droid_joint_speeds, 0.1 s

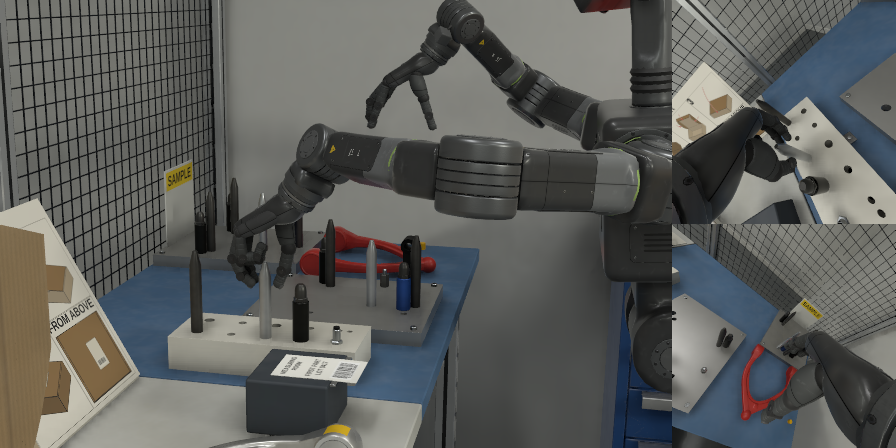R joints 102 60 -60 114 -101 100 -131, 453 -274 315, 0 0 -100, 100 -1 0, 96, tips 15 -12 123, 21 106 124, 4 106 125, -13 107 122, -28 104 102. L joints 107 52 -102 99 70 -60 49, 572 241 145, 0 0 -100, -100 9 0, 26, tips 15 -27 125, 24 -68 125, 6 -67 125, -10 -40 66, -21 -39 60. Torso joints 254. Base. Camera 157 1599 562, 21 -95 -23, -98 -22 0

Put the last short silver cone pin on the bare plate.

[0.00, 0.00, 0.00, 0.00, 0.00, 0.00, 0.00, 0.00, 0.000, 0.000, 0.000, 0.000, 0.000, 0.000, 0.000, 0.000, 0.000, 0.000, 0.000, 0.000, 0.000, 0.000, 0.000, 0.00, 0.00, 0.00, 0.00, 0.00, 0.00, 0.00, 0.81, 0.001, -0.034, 0.000, 0.000, 0.028, 0.000, 0.000, 0.045, 0.001, 0.000, 0.000, 0.000, 0.000, 0.000, 0.000, 0.000, 0.000, 0.000, 0.00]
